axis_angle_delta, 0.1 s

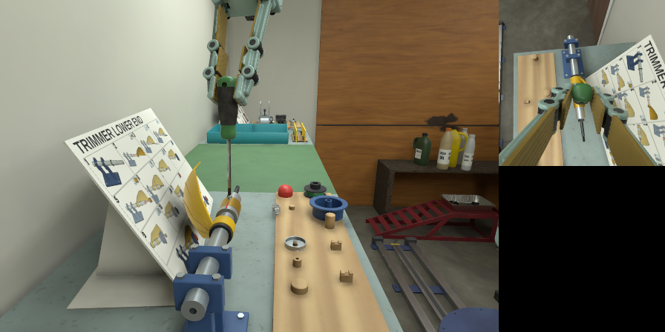R 912 378 324, 11 46 -88, 97 -26 -2, 33. Base. Camera 833 904 347, 9 -96 -28, -100 -9 -1

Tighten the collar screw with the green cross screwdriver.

position: 0.1 0.3 -0.2; rotation: -0.98 0.20 0.00 9.2; gripper: 3.0
base: 0.0 0.0 0.0
